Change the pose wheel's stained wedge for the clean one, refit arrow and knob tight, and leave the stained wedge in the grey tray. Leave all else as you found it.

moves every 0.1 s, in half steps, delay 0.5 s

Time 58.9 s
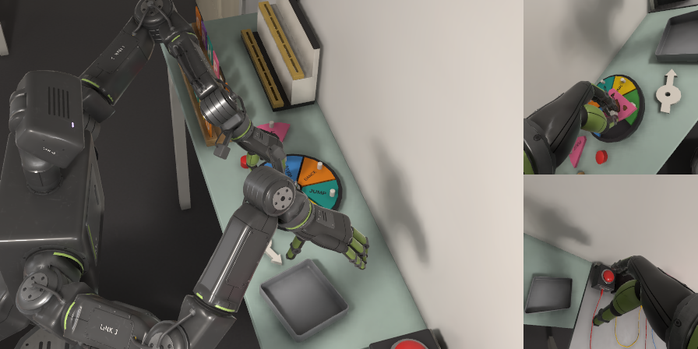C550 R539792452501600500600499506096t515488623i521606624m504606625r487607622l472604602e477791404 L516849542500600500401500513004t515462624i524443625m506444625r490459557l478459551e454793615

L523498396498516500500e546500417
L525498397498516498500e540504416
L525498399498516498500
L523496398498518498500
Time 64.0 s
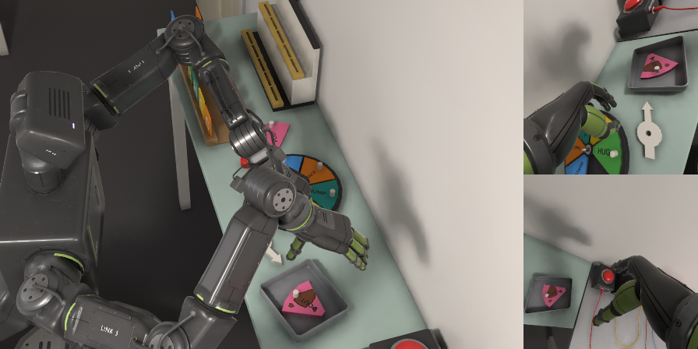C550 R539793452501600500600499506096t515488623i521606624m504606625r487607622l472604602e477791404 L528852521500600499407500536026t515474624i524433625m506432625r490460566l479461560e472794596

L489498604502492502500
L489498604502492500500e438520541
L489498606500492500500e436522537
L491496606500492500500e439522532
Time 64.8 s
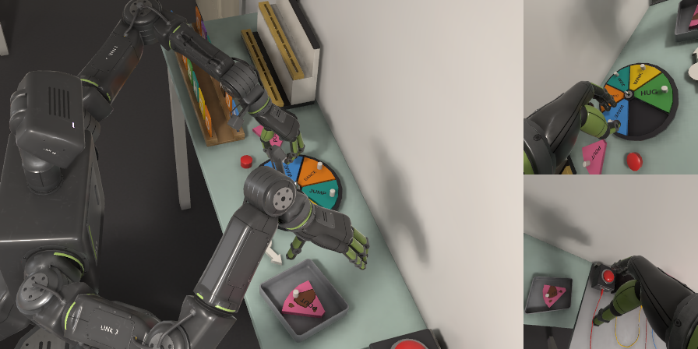C550 R539792452501600500600499506096t515488623i521606624m504606625r487607622l472604602e477791404 L525852567500600500403500525026t515474624i524433625m506432625r490460566l479461560e445802623

L491522570
L495536538
L497526514502498500500
L499508504
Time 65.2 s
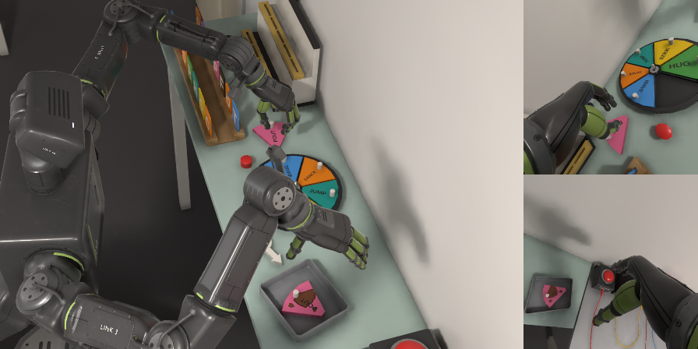C550 R539792452501600500600499506096t515488623i521606624m504606625r487607622l472604602e477791404 L523852591500600500402500519026t515474624i524433625m506432625r490460566l479461560e433807629

hold
hold
hold
hold
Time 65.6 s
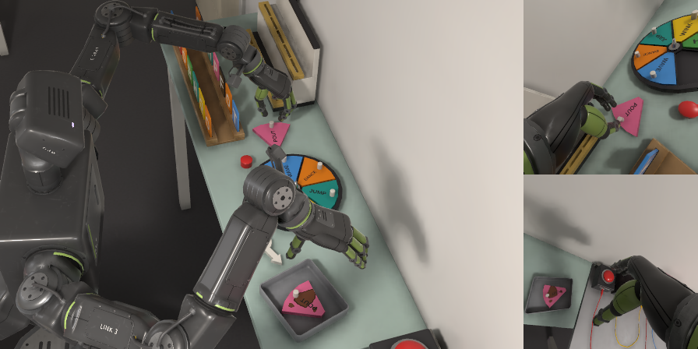C550 R539792452501600500600499506096t515488623i521606624m504606625r487607622l472604602e477791404 L522858604499600500401499516026t515474624i524433625m506432625r490460566l479461560e426812631

hold
L499496496
hold
L499496496
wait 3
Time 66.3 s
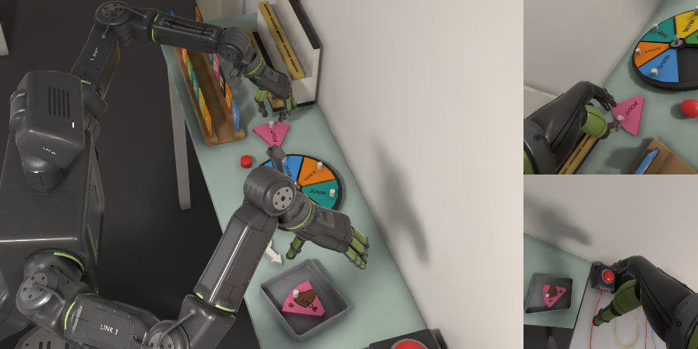C550 R539792452501600500600499506096t515488623i521606624m504606625r487607622l472604602e477791404 L522858604500600500401500515026t515474624i524433625m506432625r490460566l479461560e426812632

L494512501t500498500m500501500
L489526502500500498500t501493499i499503500m500503500r500499498l500499498
L491532502t500499500i499500500m501500500r500500499l500499500
L496528499t500495499i500502499m500502499r500500499l500500499
L498516498t500501500i501500500m500501500r500500501l500500501
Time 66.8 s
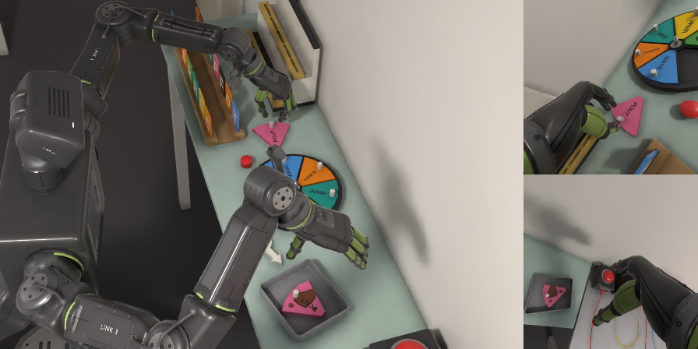C550 R539792452501600500600499506096t515488623i521606624m504606625r487607622l472604602e477791404 L522858604500600500401500515026t515474624i524433625m506432625r490460566l479461560e426812631

L498504498t500496500i500503500m500503500r500500499l500500499
Lt500493498i499504499m500504499r500500497l501500497
Lt500499501i500503501m500503501r500500501l500500501
Lt500499501i500503501m500504501
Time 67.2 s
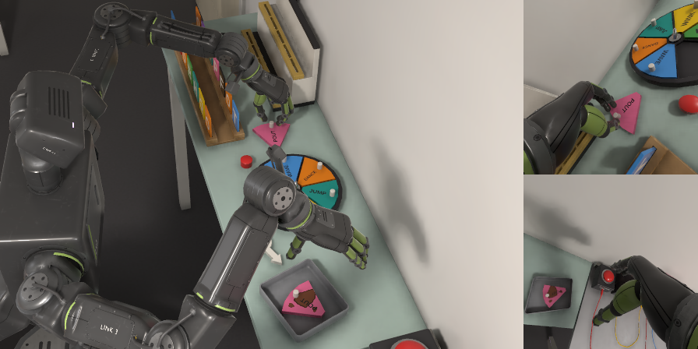C550 R539792452501600500600499506096t515488623i521606624m504606625r487607622l472604602e477791404 L521863605500600500401500516021t516470624i523434625m506434625r490460565l479461559e425813632

Lm500503501r500500502l500500502
Lt500497501i500506500m500505500
Lt500496500i500506500m500506500
Lt500495500i500506500
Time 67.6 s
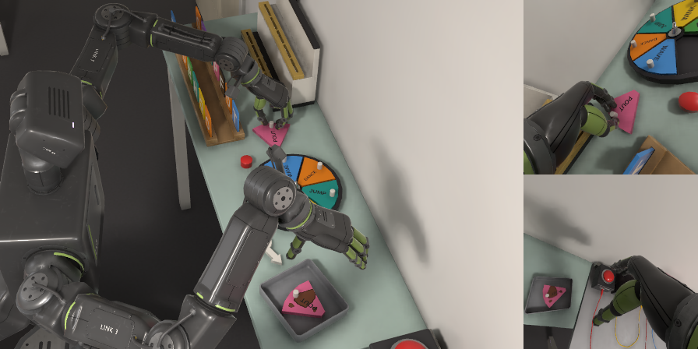C550 R539792452501600500600499506096t515488623i521606624m504606625r487607622l472604602e477791404 L521865604500600500401500515016t515467623i523436625m506436625r490460565l479461558e425814632

Lt500499500i500507500m500501500
Lt500497499i500502499m500502499
Lt500493498i499503498m500504498r500500499l500500499
Lt501490497i499502498m500506498r500500497l501500497
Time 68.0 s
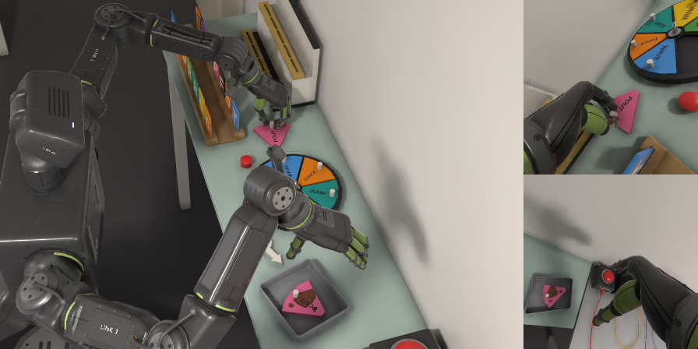C550 R539792452501600500600499506096t515488623i521606624m504606625r487607622l472604602e477791404 L521866604500600500401500515011t515466624i523440626m506441625r490460566l478461560e425814632

hold
Li499504499r500500497
Lt500491497m499506497r500500497l501500498
Ll500500498
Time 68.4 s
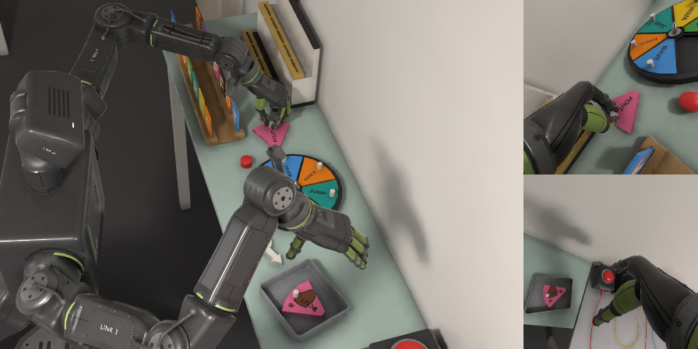C550 R539792452501600500600499506096t515488623i521606624m504606625r487607622l472604602e477791404 L521865604500600500401500515005t515465625i524446627m506443626r490460566l479461559e425814632

hold
L498494500r500500497l500500498
L498478500
L498458498m500505498r500499497l501499498
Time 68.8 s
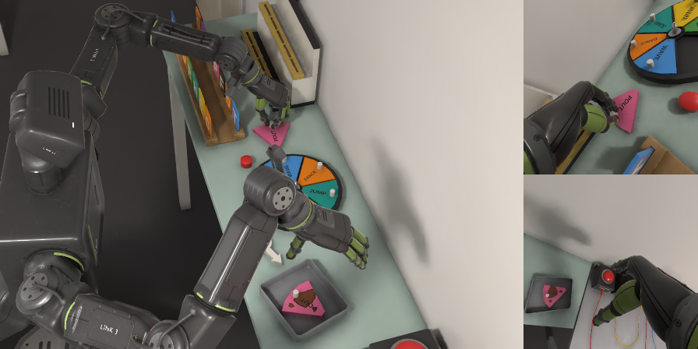C550 R539792452501600500600499506096t515488623i521606624m504606625r487607622l472604602e477791404 L521865604500600500401500515004t516463625i524445626m507444626r490460563l479461557e425814632

L498434487500494500500
L494422475500484500500e509476496
L487446447500466502500r500499499l500499499e513470494
L482476419502448502500t500490497m500506497
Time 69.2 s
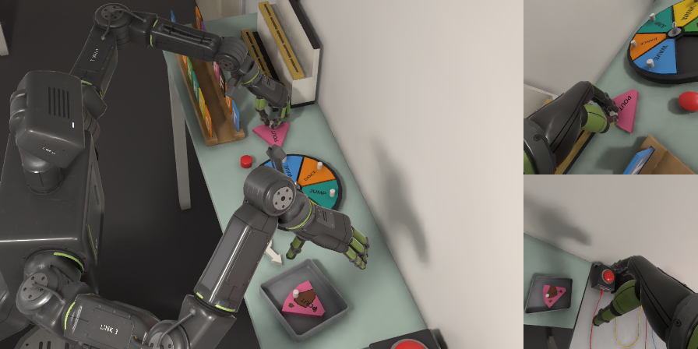C550 R539792452501600500600499506096t515488623i521606624m504606625r487607622l472604602e477791404 L521865605500600500401500515003t516463624i523446626m506444626r490460560l479461555e425814632

L481494405502438502500t500489497i499505498
L479496401500434500500t500488496m500507497r499499499l500499499
L479498401500432498500
L479498401502430500500e605440436
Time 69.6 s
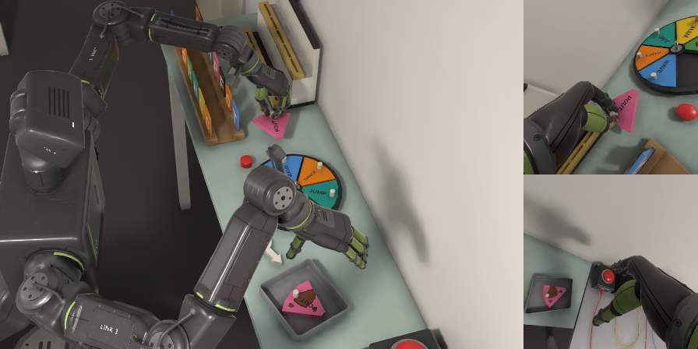C550 R539792452501600499600499506096t515488623i521606624m504606625r487607622l472604602e477791404 L520853602500600500400500510003t516463624i523445626m506444626r490459558l479460552e425811632

L478500400502430502500r500499499e613440415
L477504402502432500500e609452402
L483520426500448500500
L489536457500470502500
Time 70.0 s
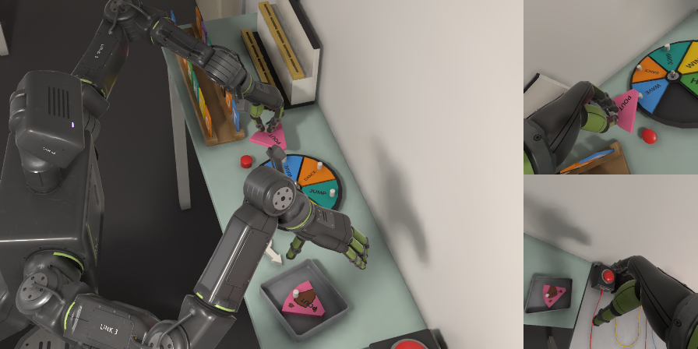C550 R539792452501600500600499506096t515488623i521606624m504606625r487607622l472604602e477791404 L516850584500600500405500467003t516463625i523446625m506444626r490459557l479459552e436804627

L495530485498486502500
L497514495t500491497
Lt499492498i499503499m500506497
L498498500
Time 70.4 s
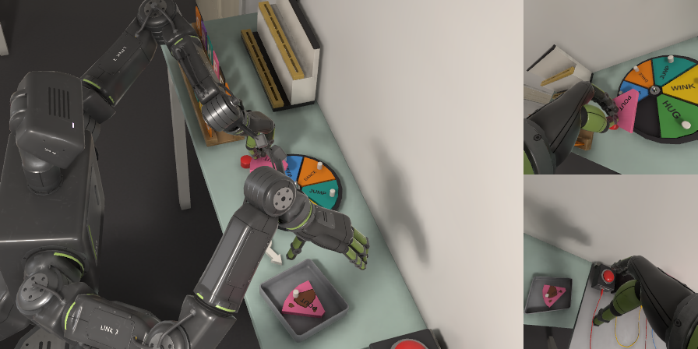C550 R539793452501600500600499506096t515488623i521606624m504606625r487607622l472604602e477791404 L512851562501600501433501425003t516462624i524446625m506444626r490458556l478458551e459792610

hold
Lt500491497
hold
hold
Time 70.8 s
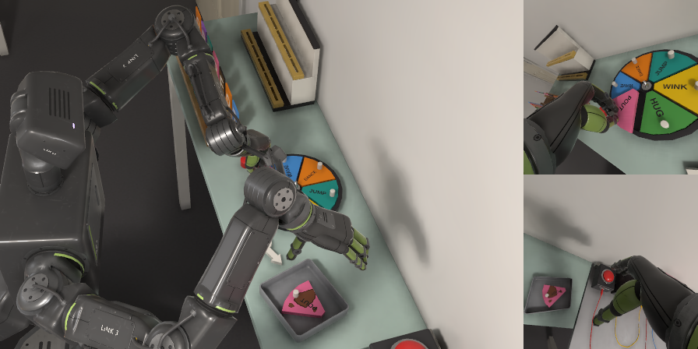C550 R539793452501600500600499506096t515488623i521606624m504606625r487607622l472604602e477791404 L511857557500600500445500416003t516463624i524446625m506444626r490457556l478458551e466793603

L498498502
L497500504
hold
hold
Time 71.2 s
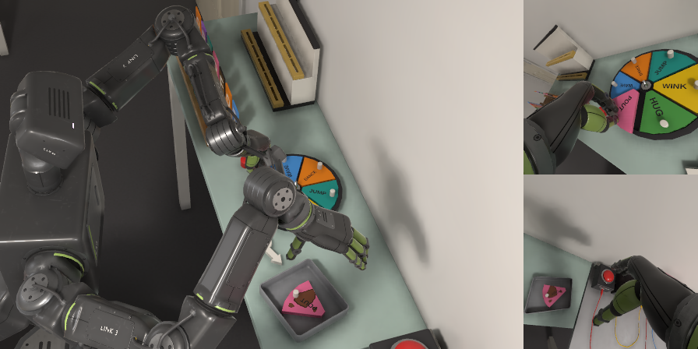C550 R539792452501600500600499506096t515488623i521606624m504606625r487607622l472604602e477791404 L511857557500600500445500417004t515463625i523446626m506444626r490457556l478458551e466793604

hold
L501504496505502507500
L503510494510504514500
L501514496
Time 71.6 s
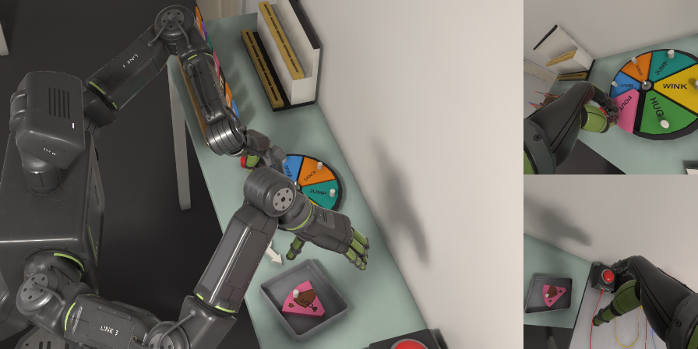C550 R539793452501600500600499506096t515488623i521606624m504606625r487607622l472604602e477791404 L511857557500600500445500417003t515463625i523446626m506444626r490457556l478458551e465793604

L500514498504500503500
L511510498
L519504495
L513506496
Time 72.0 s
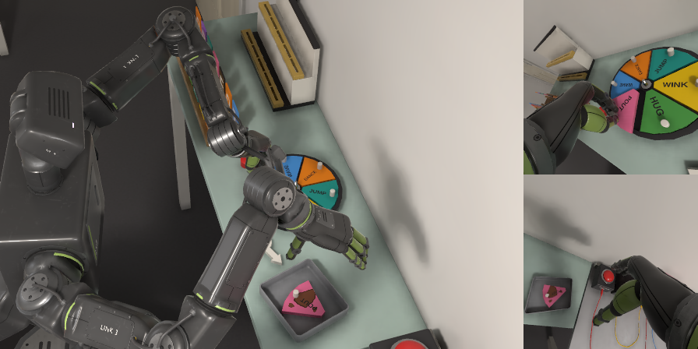C550 R539792452501600500600499506096t515488623i521606624m504606625r487607622l472604602e477791404 L511858557497600502444500417003t515463625i523446626m506444626r490457556l478458551e466793603

L502508498t500493498i500502499m500504498
Lt500497500i500501500m500501500
L500500500t500501500i500498500m500499500
Lt500503500i500496500m500497500
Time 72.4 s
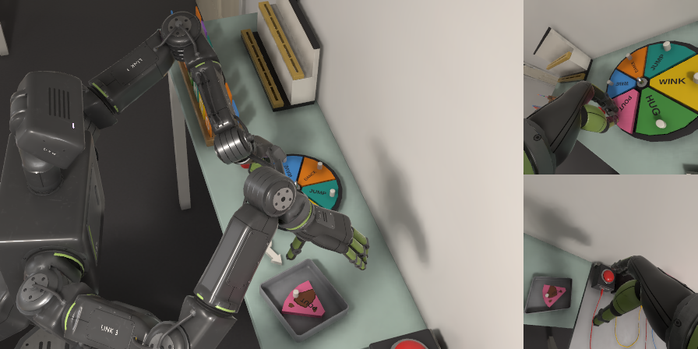C550 R539792452501600500600499506096t515488623i521606624m504606625r487607622l472604602e477791404 L513861556494600505444501417003t515463625i523446626m506444626r490457556l478458551e469794600

Lt500505499i500494500m500495499
Lt501509499i500490500m500490499r500500503l500502504
Lt500506499m500492499r500501504l500501503
Lt500503500m500496500r500502507l501502506
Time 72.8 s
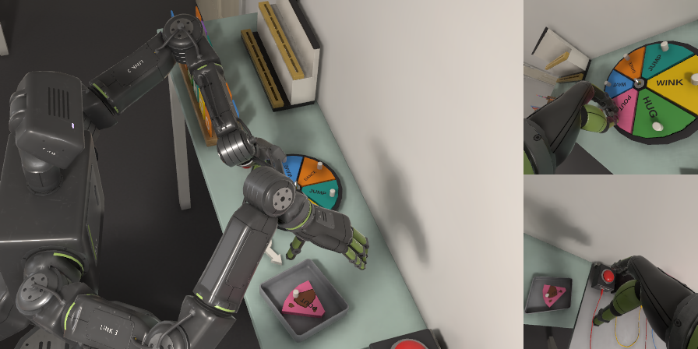C550 R539792452501600500600499506096t515488623i521606624m504606625r487607622l472604602e477791404 L513862556493600505444500417005t515464625i524446626m506443626r490457556l478458551e470795599

Lr500501504l500500503
Lr500499504l500500503
Lr500500502l500500502
L498496500r500500502
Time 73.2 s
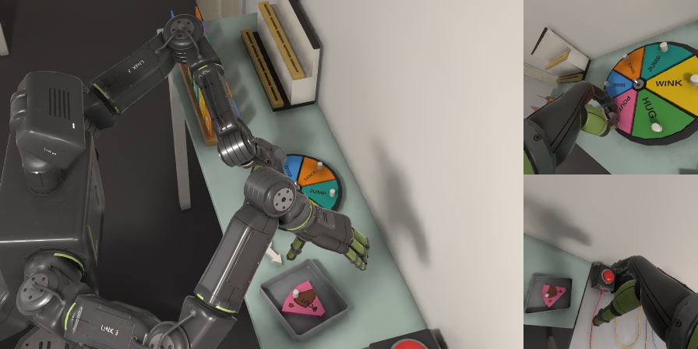C550 R539793452501600500600499506096t515488623i521606624m504606625r487607622l472604602e477791404 L514862556494600505444500417019t515470624i523438625m506436625r490458557l478459553e470795599

hold
L498496500r500501501l500500501
Lr500501501
Ll500501501
Lr500500501
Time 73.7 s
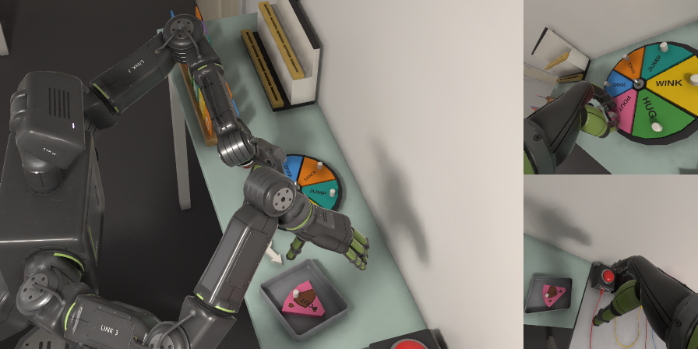C550 R539793452501600500600499506096t515488623i521606624m504606625r487607622l472604602e477791404 L514862556494600505444500417023t515472624i523435625m506434625r490458564l478460557e470795599

L498496500
L498484500l501500500
L498472500500502500500t500504500i500496500m500496500e492480501
L497460493500506500500
L498454479498512500500t500506500i500495500m500495500
L498466455498524498500t500506500i500494500m500495500
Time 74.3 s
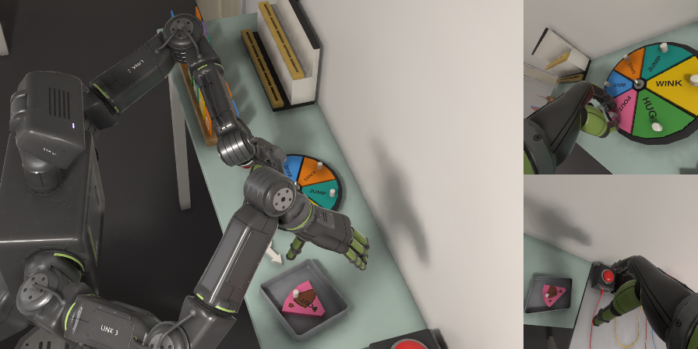C550 R539793452501600500600499506096t515488623i521606624m504606625r487607622l472604602e477791404 L514862556494600505444500417023t515472624i523435625m506434625r490460566l478461559e470795599

L498482433498538498500t500505500m500495500
L498494422496544497500t500507500i500493500m500493500
L496498422494544497500t500505500i500496500m500495500
L496498424494544497500t500507500i500493500m500493500e513494474
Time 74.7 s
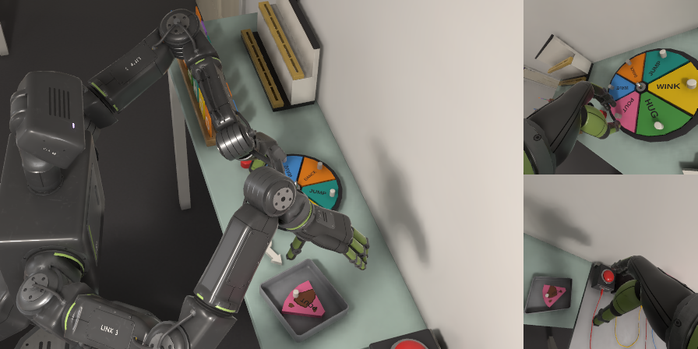C550 R539792452501600500600499506096t515488623i521606624m504606625r487607622l472604602e477791404 L514855554494600505441500419029t515475624i523431625m506431625r490460566l479461559e469792599

L498498424496546497500i500496500m500496500
L498498422496546497500t500507500i500493500m500493500
L498504424494544499500i500496500m500496500
L497522438494536499500t500506500i500494500m500494500
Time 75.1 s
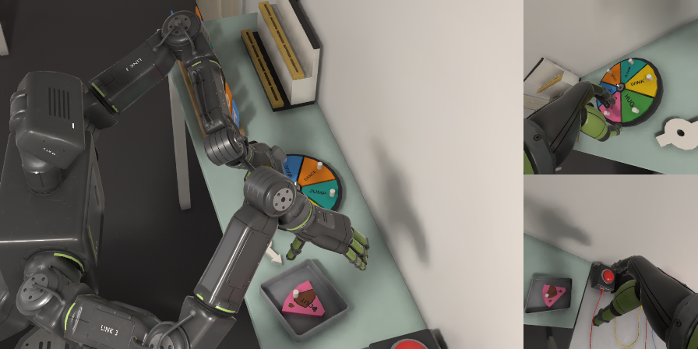C550 R539793452501600500600499506096t515488623i521606624m504606625r487607622l472604602e477791404 L513852540497600504421500439043t515482624i523424625m507424625r490460566l479461559e471790595

L498542455496526499500
L498544475498514500500e516524489
L497536493498506500500e507512493
L498520502e502508500
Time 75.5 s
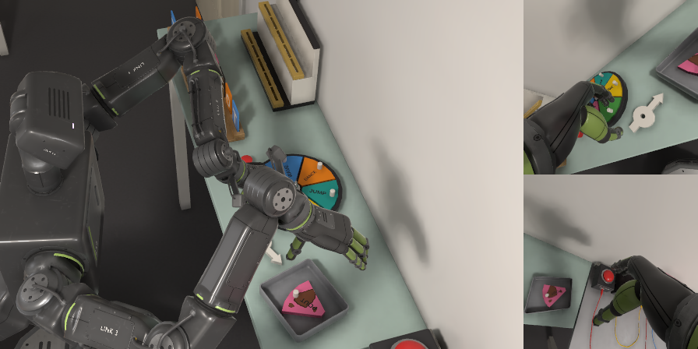C550 R539793452501600500600499506096t515488623i521606624m504606625r487607622l472604602e477791404 L513852523500600502405501469057t515489624i523418625m507417625r490460566l479461559e474789589

hold
L498498502
L498498502
hold
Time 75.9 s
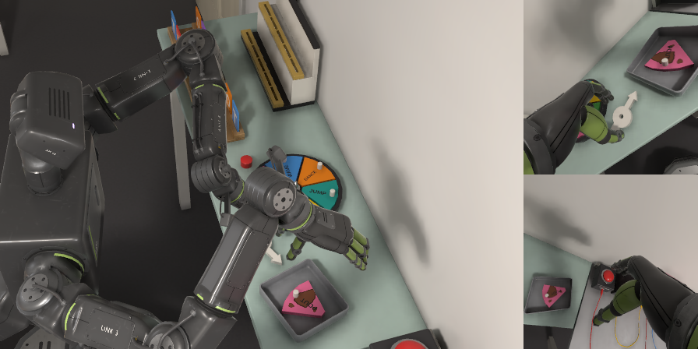C550 R539793452501600500600499506096t515488623i521606624m504606625r487607622l472604602e477791404 L513860514500600501401500485065t515493624i524413625m507413625r490460566l479461559e478794585

hold
L500512502t500496500i500501500m500502500
L500526502t501492500i500504500m500504500r500500498l500500498
L500530500t500497500i500501500m500501500r500501500l500501500
L500526500t500501500i500501500m500501500r500500501l500500501
L498516502r500500501l500500501
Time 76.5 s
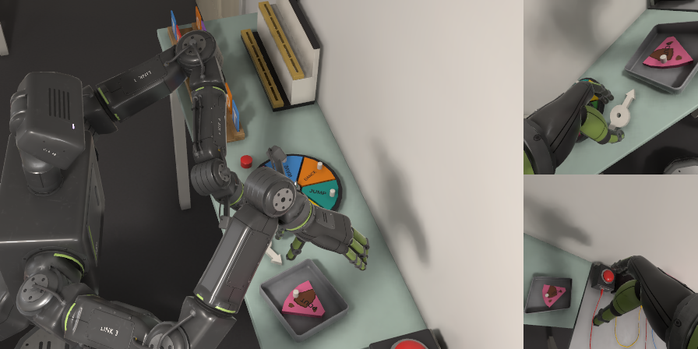C550 R539793452501600500600499506096t515488623i521606624m504606625r487607622l472604602e477791404 L513862514500600500401500485066t515493624i524413625m507413625r490460566l479461559e478795585

hold
hold
L498502502t500495500i500505500m500505500
hold
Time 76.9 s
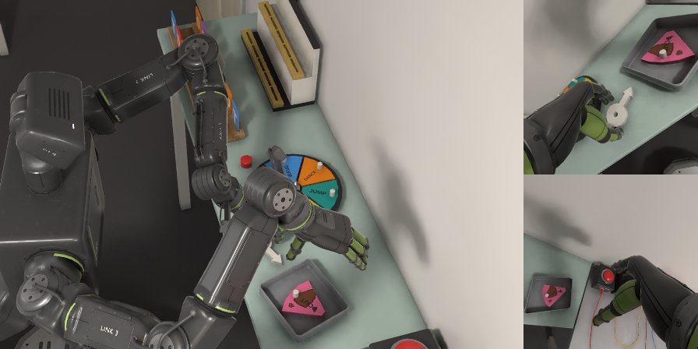C550 R539793452501600500600499506096t515488623i521606624m504606625r487607622l472604602e477791404 L513867514500600500401500485058t515488624i523415625m507415625r490460565l479461558e479798584

Li500505500
Lt500496500i500505500m500505500
Lt500496500m500505500
Li500505500m500505500
